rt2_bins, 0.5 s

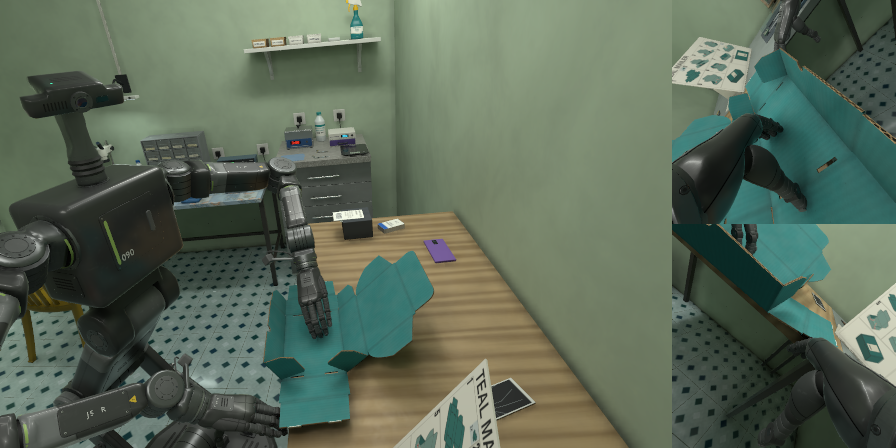R 410 -174 810, 17 9 -98, 87 46 19, 96, tips 15 -23 117, 21 115 120, 4 115 120, -13 118 116, -28 111 98. L 441 135 863, 18 4 -98, -36 93 -3, 96, tips 14 12 122, 20 -105 124, 3 -106 125, -12 -107 122, -28 -104 103. Base. Camera 805 -613 1548, -32 84 -44, 95 31 -8

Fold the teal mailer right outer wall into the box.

0 138 118 170 113 154 167 0 128 130 129 127 124 129 128 127 129 128 127 129 129 126 129 128 128 128 128 128 128 0 128 128 128 128 128 128 128 128 128 128 128 128 128 128 128 128 128 128
